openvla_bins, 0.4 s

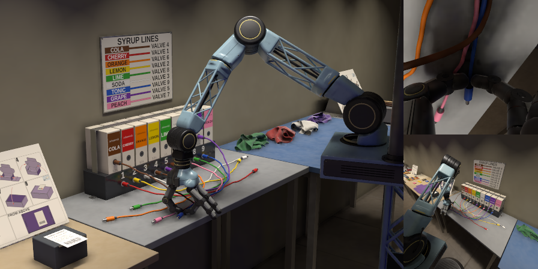R -66 287 2061, 2 98 21, 95 5 -30, 2, tips 0 -15 159, 30 125 157, 0 10 161, -30 124 157. Base. Camera 781, 0 -97 -24

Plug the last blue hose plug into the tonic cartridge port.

128 128 128 128 128 128 0 128 129 128 128 119 135 128 125 127 128 119 135 128 128 128
